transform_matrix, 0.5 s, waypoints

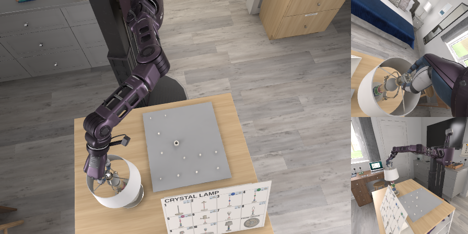R 53 -770 415, 1 1 -100, -17 -99 -1, 16, tips 11 19 104, 13 59 105, 6 36 58, -8 33 52, -18 33 47. Base. Camera 324 -924 1248, -8 42 -91, 99 12 -3
matrix: 0.986 -0.168 0.006 0.053 -0.168 -0.986 0.005 -0.770 0.005 -0.006 -1.000 0.415; gripper: 0.016; thumb: 0.011 0.019 0.104; index: 0.013 0.059 0.105; middle: 0.006 0.036 0.058; ring: -0.008 0.033 0.052; little: -0.018 0.033 0.047
base: 0.000 0.000 0.000

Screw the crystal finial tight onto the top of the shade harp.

matrix: 0.806 0.592 0.003 0.050 0.592 -0.806 0.003 -0.771 0.004 0.000 -1.000 0.414; gripper: 0.000; thumb: 0.013 0.027 0.103; index: 0.013 0.053 0.104; middle: 0.005 0.036 0.062; ring: -0.008 0.033 0.055; little: -0.018 0.033 0.050
